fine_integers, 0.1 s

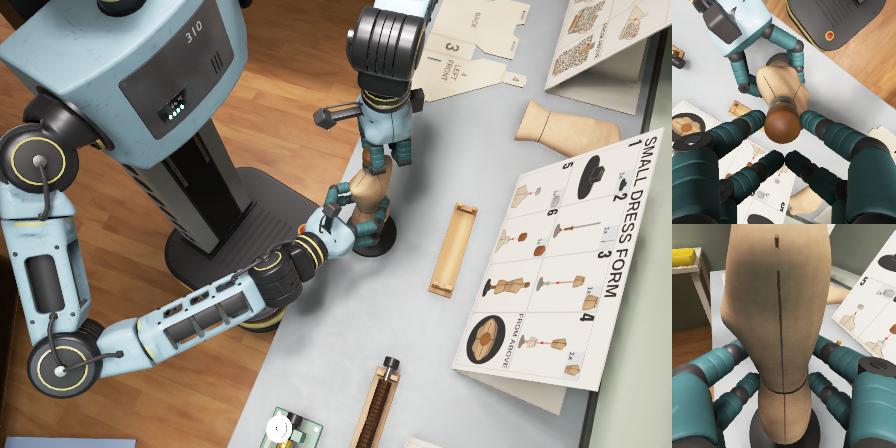R 418 46 152, 14 94 -30, 99 -15 0, 37, tips 18 -28 131, 19 25 131, -19 28 131, -19 -28 131. L 429 65 303, 0 0 -100, -73 68 0, 26, tips 19 20 131, 19 -22 132, -19 -7 127, -19 8 127. Base. Camera 625 -276 961, -26 29 -92, 82 57 -6
41850,4554,15151,-15534,-13353,-11446,3658,1840,-2825,13069,1857,2453,13113,-1857,2816,13096,-1857,-2780,13108,42938,6467,30316,-12475,28828,-67,2591,1868,1990,13117,1857,-2221,13152,-1857,-712,12732,-1857,840,12709,0,0,0

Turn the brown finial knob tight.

41840,4518,15157,-15525,-13349,-11454,2145,1845,-1819,12862,1857,751,12544,-1857,1235,12717,-1857,-1138,12649,42398,6737,30368,-17291,26223,-53,3960,1868,2990,13017,1857,-3121,13052,-1857,-2312,12931,-1857,2240,12909,-9,-2,-1
